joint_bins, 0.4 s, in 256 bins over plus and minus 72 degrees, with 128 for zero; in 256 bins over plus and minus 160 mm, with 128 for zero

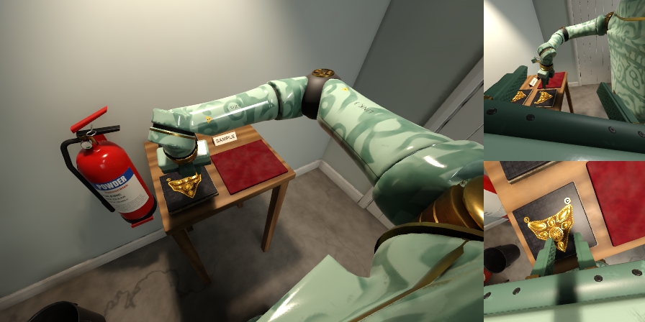R joints 97 30 -93 109 -150 107 63, 524 -118 901, 33 -10 -94, -30 -95 -1, 30. L joints 27 42 26 121 -80 109 -93, 358 256 1148, 2 -100 -7, -91 1 -41, 110. Torso joints 263. Camera 164 -45 1298, 57 -39 -72, -56 -83 0

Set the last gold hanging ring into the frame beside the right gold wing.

128 127 128 131 127 129 130 69 128 128 128 128 128 128 128 255 128
